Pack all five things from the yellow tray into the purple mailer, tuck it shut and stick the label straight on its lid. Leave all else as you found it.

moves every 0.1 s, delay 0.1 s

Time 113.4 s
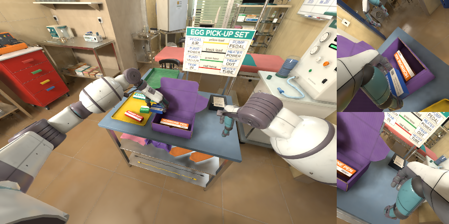C544 R569614341500600500528500596060t522518653i530598655m506598655e647592243 L487627392507597525404500528079t522491653i530392655m505392655e382597316 E516544

L550499488
L550499488500501500500
L539500490
L518500495
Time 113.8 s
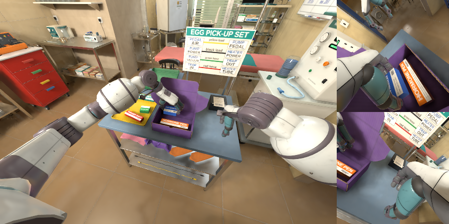C544 R569614341500600500528500596060t522518653i530598655m506598655e647592243 L508627387507597524404500528079t521491653i530392655m505392655e395601322 E516544

L503500499
hold
hold
hold
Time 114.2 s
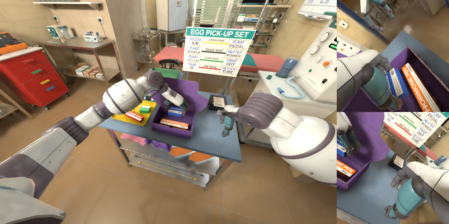C544 R569614341500600500528500596060t522518653i530598655m506598655e647592243 L511627386507597525404500528079t521491653i530392655m505392655e395601322 E516544

L503512508
L504525515
L504531514
L503530509
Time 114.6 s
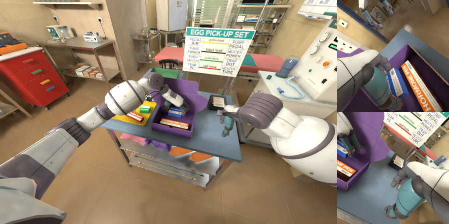C544 R569614341500600500528500596060t522518653i530598655m506598655e647592243 L512634390507597524404500529079t521491653i530392655m505392655e398604322 E516544

L501530503t501485500
L500529499
L500522499
L500514500
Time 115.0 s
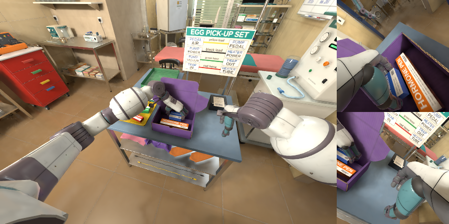C544 R569614341500600500528500596060t522518653i530598655m506598655e647592243 L512646392507597524404500528079t521491653i530392655m505392655e400608319 E516544

L500510500
L500509500
L500505500
hold
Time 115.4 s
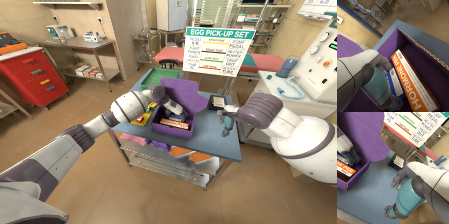C544 R569614341500600500528500596060t522518653i530598655m506598655e647592243 L512650392507597525404500529079t521491653i530392655m505392655e400609318 E516544

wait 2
Lt501493500i500504500m500503500
L500500500t500499500i500500501m500501500
L500499500t500501500i500499500m500499500
hold
L500499500t500501500i500499500m500499500
L500497500i500499500m500499500
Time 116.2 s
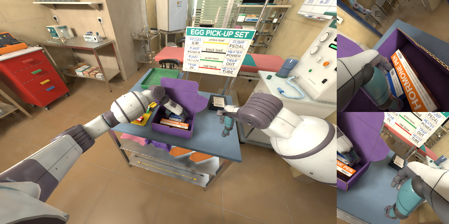C544 R569614341500600500528500596060t522518653i530598655m506598655e647592243 L512650392507597525404500529083t521494653i530390655m505390655e400609318 E516544

L500489500t500505500i500495500m500495500
L500480500t500508500i500493500m500493500e497490505
L500470500t500506500i500495500m500495500e496487508
L499464497e495486508
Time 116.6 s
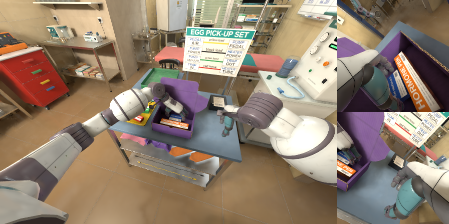C544 R569614341500600500528500596060t522518653i530598655m506598655e647592243 L512642392507597525404500529096t521500653i530384655m505384655e399606320 E516544

L496464490
L495467484
L496481487
hold
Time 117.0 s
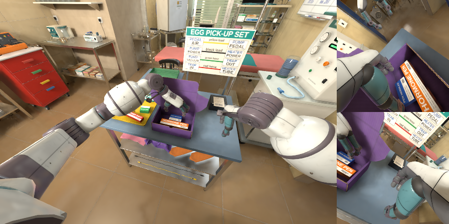C544 R569614341500600500528500596060t522518653i530598655m506598655e647592243 L511629387507596525404500528097t521501653i530384655m505384655e395602321 E516544

hold
hold
hold
hold
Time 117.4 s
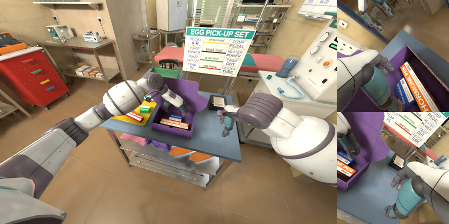C544 R569614341500600500528500596060t522518653i530598655m506598655e647592243 L510629386507597525404500529097t521501653i530384655m505384655e395602321 E516544

L485499500499493499500t500496500i500502500m500503500
L469498500497485499500t500493500i500505500m500507500
L462498500496483499500t500490500i500508500m500510500
L462499500497483498500t500489500i500510500m500511500
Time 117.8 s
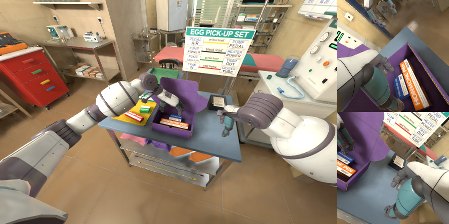C544 R569614341500600500528500596060t522518653i530598655m506598655e647592243 L500628386504597522401502512085t521495653i530388655m505390655e385601316 E516544

L463499501497482498500t500488500i500510500m500511500
L464499500496482499500t500489500i500510500m500511500
L464498500496483499500t500491500i500510500m500505500
L463499501497483499500t500498500i500504500m500505500
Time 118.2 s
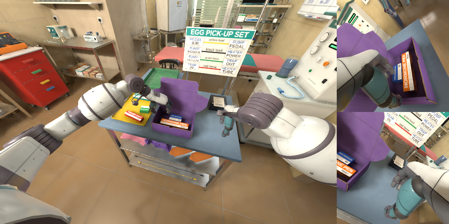C544 R569614341500600500528500596060t522518653i530598655m506598655e647592243 L484628386502598518401504485059t521481653i530401655m505403655e372598307 E516544

L462499501497483499500t500498500i500504500
L463499500496483499500t500501500m500502500
L464499502496483499500t500495499i500506499m500502499
L465501503497483499500t500498500i500501500m501500500
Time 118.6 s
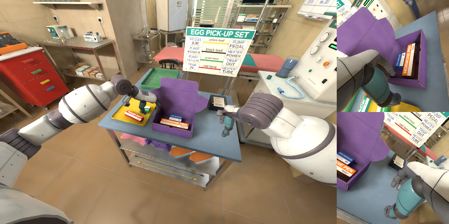C544 R569614341500600500528500596060t522518653i530598655m506598655e647592243 L468627387499599512409505460054t521480653i530405655m505405655e360592298 E516544

L465503505497483499500
L466505507497482499500i500498500
L468506510497482499500
L469508512496483499500m499500500
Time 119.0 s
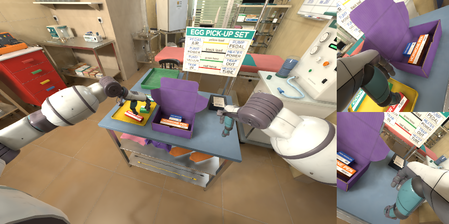C544 R569614341500600500528500596060t522518653i530598655m506598655e647592243 L453629389499600507423504437053t521479653i530405655m506405655e353587291 E516544

L470511515496483499500
L472513517497483499500
L473515519497483500500
L475514519497484500500e501501500
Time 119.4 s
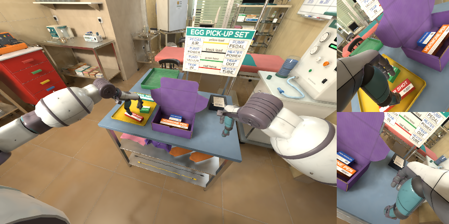C544 R569614341500600500528500596060t522518653i530598655m506598655e647592243 L441634396500600501441501419053t521479653i530405655m505405655e351587289 E516544

L485509512499490500500
hold
L501500500
hold
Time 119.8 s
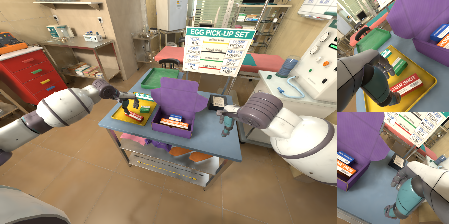C544 R569614341500600500528500596060t522518653i530598655m506598655e647592243 L437637400500600500449500414053t521479653i530405655m505405655e351587289 E516544

L500500500500500500500
hold
L500506500t500502500i500499500m500499500
L500516500
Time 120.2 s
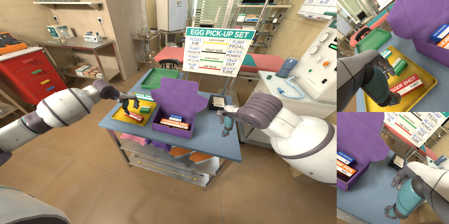C544 R569614341500600500528500596060t522518653i530598655m506598655e647592243 L437638400500600500449500414053t521479653i530405655m505405655e351587289 E516544

L500522500i500499500
L499521501500499500500
L499517500
L500513500
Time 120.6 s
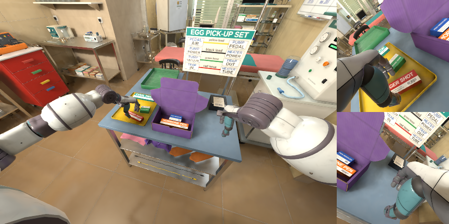C544 R569614341500600500528500596060t522518653i530598655m506598655e647592243 L436646400500600500450500414056t521480653i530404655m505404655e352591288 E516544

L500511500
L500511499
L500508499
L500504500
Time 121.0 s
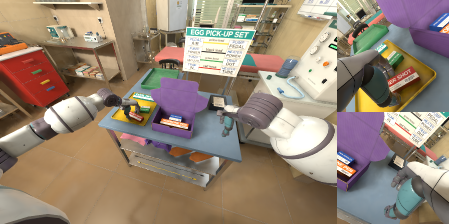C544 R569614341500600500528500596060t522518653i530598655m506598655e647592243 L436651400500600500450500414056t521480653i530404655m505404655e353593287 E516544

hold
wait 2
Lt500496500i500503500m500504500
Lt500492500i500507500m500508500
Lt500489500i500510500m500510500
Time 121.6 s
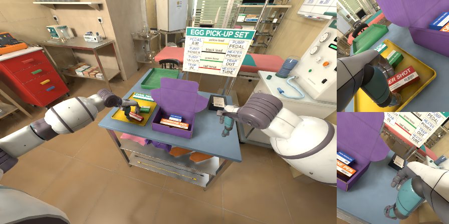C544 R569614341500600500528500596060t522518653i530598655m506598655e647592243 L436651400500600500450500414052t521479653i530406655m505406655e353593287 E516544

Lt500489500i500511500m500506500
Lt500497500i500505500m500506500
Lt500501500i499500500m500501500
Lt501496499i500503499m500503499
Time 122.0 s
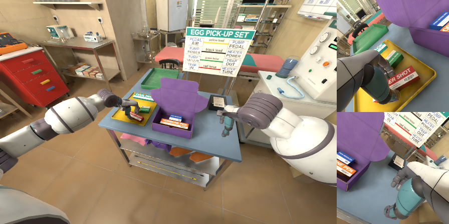C544 R569614341500600500528500596060t522518653i530598655m506598655e647592243 L436651400500600500450500414038t521472654i530414655m505414655e353593287 E516544

Lt501489497i500506498m501503498
Lt501485497i500508498m501504498
hold
L500496500i500509498m500506498
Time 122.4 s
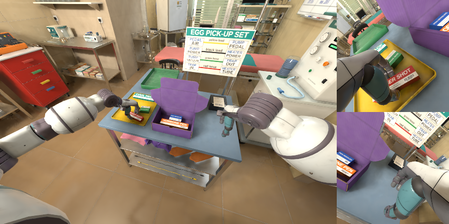C544 R569614341500600500528500596060t522518653i530598655m506598655e647592243 L436651400500600500450500414035t521470653i530415654m506414654e353593287 E516544

L500490500
L503480498m500506499
L507471495
L515466488500498500500
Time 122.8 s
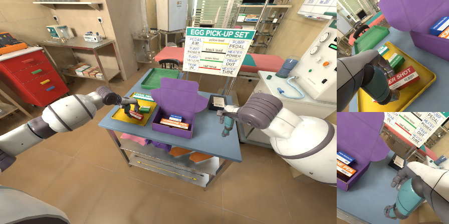C544 R569614341500600500528500596060t522518653i530598655m506598655e647592243 L438643399500600500450500414035t521470653i530415654m506415655e352590288 E516544

L524468480500496500500
L532472476500496500500
L538476477499496500500
L542482481499496500500
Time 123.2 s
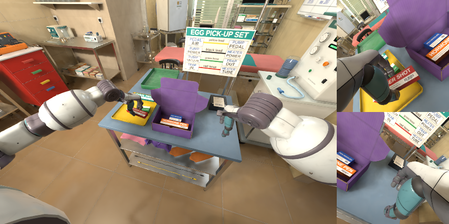C544 R569614341500600500528500596060t522518653i530598655m506598655e647592243 L451631389500600500455501411035t521470653i530415654m506415655e353590290 E516544

L546488485499496501500
L548493488500496501500
L550496491500496500500e535523524
L551498493500496500500
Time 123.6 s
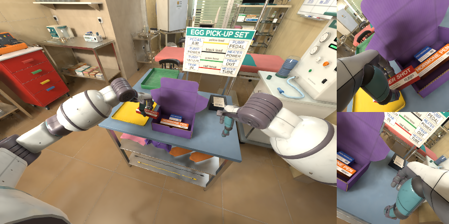C544 R569614341500600500528500596060t522518653i530598655m506598655e647592243 L471627384500600500461500408035t521470653i530415654m506415655e366600299 E516544

L551499493500496500500
L551499493500496500500
L550500493500496501500
L550500493500496501500
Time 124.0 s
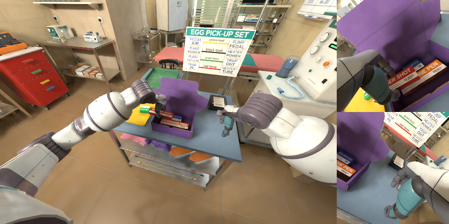C544 R569614341500600500528500596060t522518653i530598655m506598655e647592243 L493627381500600500467500405035t521470653i530415654m506415655e386610309 E516544

L550500493500496500500e546513519
L539499495500497500500
L519499498
L504500499501500500500
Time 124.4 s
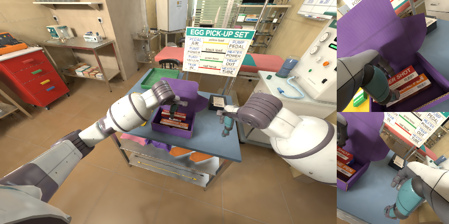C544 R569614341500600500528500596060t522518653i530598655m506598655e646592243 L508627379500600499472499404035t521470653i530415654m506415655e400614315 E516544

hold
hold
L500514501
L500529501
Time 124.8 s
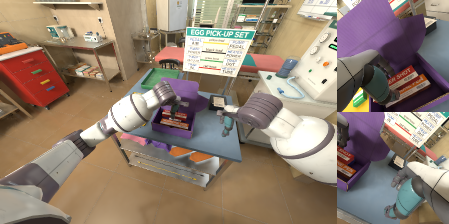C544 R569614341500600500528500596060t522518653i530598655m506598655e647592243 L509629379500600500471500404035t521470653i530415654m506415655e400615314 E516544

L500534500
L500529500
L500521500
L499514500
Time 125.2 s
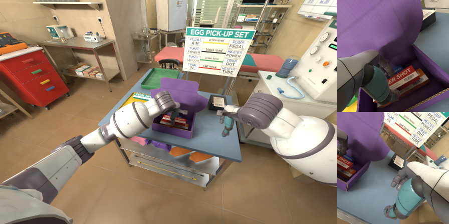C544 R569614341500600500528500596060t522518653i530598655m506598655e647592243 L508641379500600500471500404035t521470653i530415654m506415655e399619309 E516544

L500509500
L500508500
L500505500
hold
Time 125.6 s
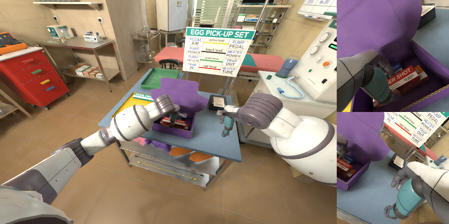C544 R569614341500600500528500596060t522518653i530598655m506598655e647592243 L508645379500600500471500404035t521470653i530415654m506415655e399620308 E516544

hold
Lt501493499i500504499m500503499
L500499500t500501500i500501500m500501500
Li500499500m500499500
L500498500
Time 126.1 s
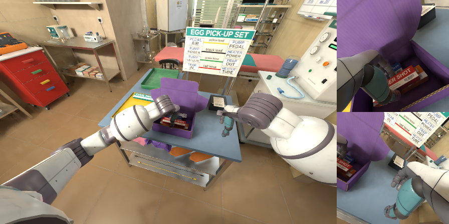C544 R569614341500600500528500596060t522518653i530598655m506598655e647592243 L508644379500600500471500404037t521472653i530415654m506415655e399620308 E516544

Lt500500499i500499500m500498500
L500496500t500501500i500499500
L500485500t500505500i500495500m500495500e499493507
L499473500t500508500i500491500m500491500
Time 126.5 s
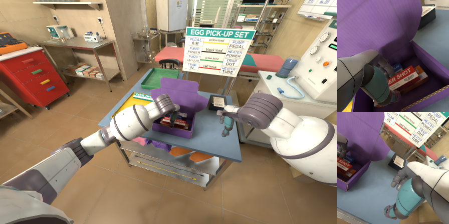C544 R569614341500600500528500596060t522518653i530598655m506598655e647592243 L508641379500600500471500404041t521474653i530412654m506412655e399619309 E516544

L492467503500502500500t500510500i500488500m500489499
L484470506500506501500t500511500i500488500m500489499
L473480510501511501500t500511500i500488500m500489500
L465491513502515501500t500510500i499490500m500490500
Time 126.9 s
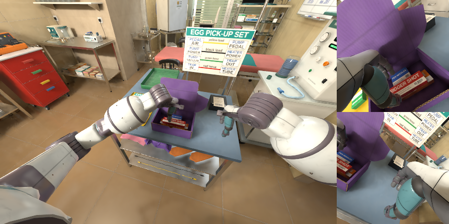C544 R569614341500600500528500596060t522518653i530598655m506598655e646592243 L502629382499600502463501407068t521486653i530398654m506398654e392612312 E516544

L459498515503517501500m500493500
L457499516503518501500
L456499516503518501500i500499500e457471486
L456499516503518501500m500499500
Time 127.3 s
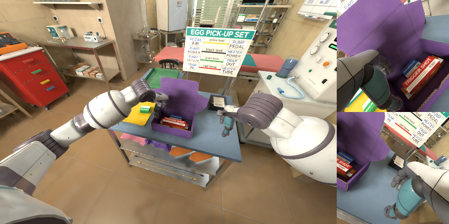C544 R569614341500600500528500596060t522518653i530598655m506598655e647592243 L484628388497600507440504420080t521493653i529391654m506392654e374602306 E516544

L456499517502518501500
L456500517502518502500
L455499517503517502500
L456499516503517501500
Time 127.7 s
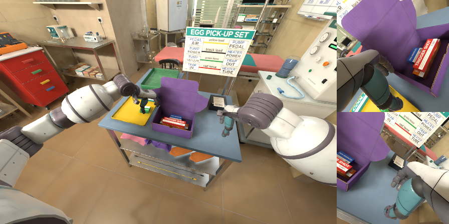C544 R569614341500600500528500596060t522518653i530598655m506598655e647592243 L465627395496599513420504440081t521493653i530391654m506391654e361590301 E516544

L460500517502518501500
L466503518502518501500
L476506519503517502500
L485508520503517502500
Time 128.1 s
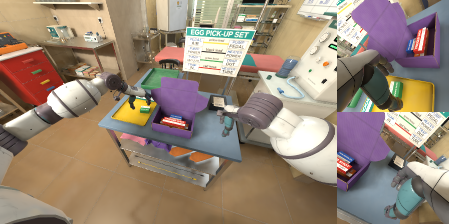C544 R569614341500600500528500596060t522518653i530598655m506598655e647592243 L451628403498598518407505463081t521493653i530391654m506391654e358586299 E516544

L494508518503518502500
L499509516503518502500
L503510516503517503500
L507511516503517503500
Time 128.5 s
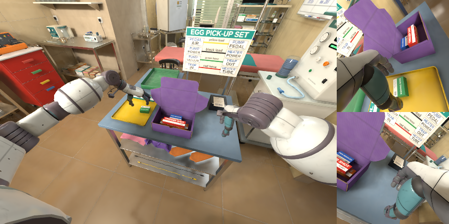C544 R569614341500600500528500596060t522518653i530598655m506598655e647592243 L450632411501597522401503490081t521493653i530391654m506391654e365589305 E516544

L511512517503518503500
L513513517503517502500
L509508511502510501500
hold
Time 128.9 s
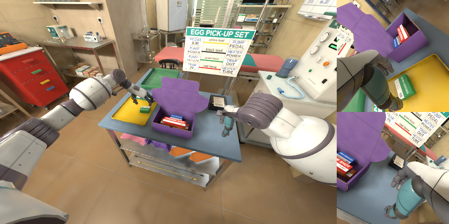C544 R569614341500600500528500596060t522518653i530598655m506598655e646592243 L454637417504597526401501513081t521493653i530391654m506391654e375593313 E516544

L500499499500500501500
hold
hold
L499513499500501500500
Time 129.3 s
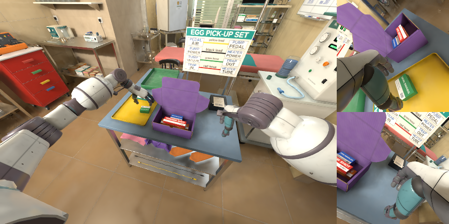C544 R569614341500600500528500596060t522518653i530598655m506598655e647592243 L454637417504597526401500513081t521493653i530391654m506391654e375593313 E516544

L498525498
L498527498500501500500e501507496
L500520499e501504498
L500515499
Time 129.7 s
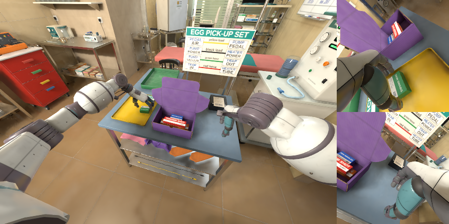C544 R569614341500600500528500596060t522518653i530598655m506598655e647592243 L454647417504597526401500514081t521493653i530391654m506391654e376596312 E516544

L500513499
L500507500
hold
hold
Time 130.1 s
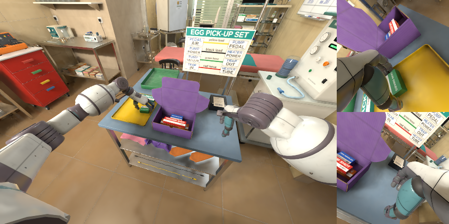C544 R569614341500600500528500596060t522518653i530598655m506598655e647592243 L454650417504597526401500514081t521493653i530391654m506391654e376597312 E516544

hold
Lt500496500i500504500m500503500
Lt500492500i500507500m500507500
Lt500489500i500510500m500510500
Lt500495500i500505500m500505500
Lt500501500i500501500m500500501
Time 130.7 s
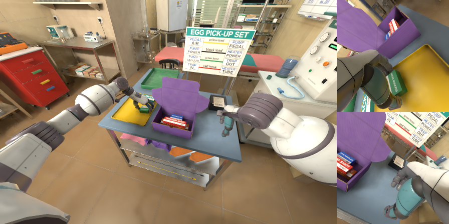C544 R569614341500600500528500596060t522518653i530598655m506598655e647592243 L454650417504597526401500514067t521486653i530398655m506398654e376597312 E516544

Lt500496500i500502500m500501500
Lt501490500i500506500m500503500
Lt501485499i500509500m500505499
L500496500
L500488500t501485499i500510499m500506499
L501477495
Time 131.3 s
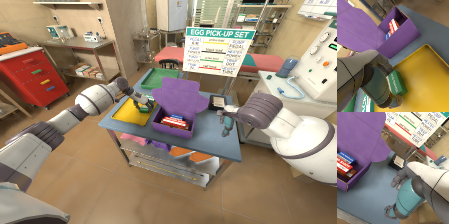C544 R569614341500600500528500596060t522518653i530598655m506598655e647592243 L454649416504597525401500514065t521484653i530399655m506399655e376596312 E516544

L502468485500501500500
L504465473500502500500
L507467463500503500500
L515473460499504500500
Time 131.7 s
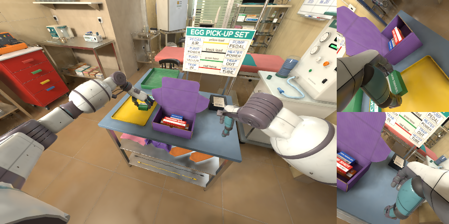C544 R569614341500600500528500596060t522518653i530598655m506598655e647592243 L455636408504596526401500516064t521485653i530400655m506399655e368591308 E516544

L528478463499504500500e491493496
L541486471499504500500e504499505
L549492481499504499500
L553496488499504499500
